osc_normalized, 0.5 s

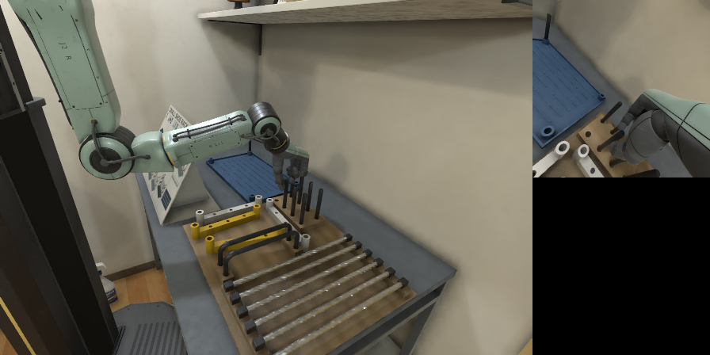R 539 149 126, 5 3 -100, 78 62 6, 13, tips 20 34 149, 20 79 150, 8 52 89, -14 48 80. Base. Camera 365 -568 524, 13 88 -46, 99 -12 5

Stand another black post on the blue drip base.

[0.000, 0.000, 0.000, 0.000, 0.000, 0.000, 1.00, 0.000, 0.062, 0.000, 0.008, -0.068, 0.003, 0.000, 0.000, 0.000, 0.000, 0.000, 0.000, 0.000, 0.000, 0.000]
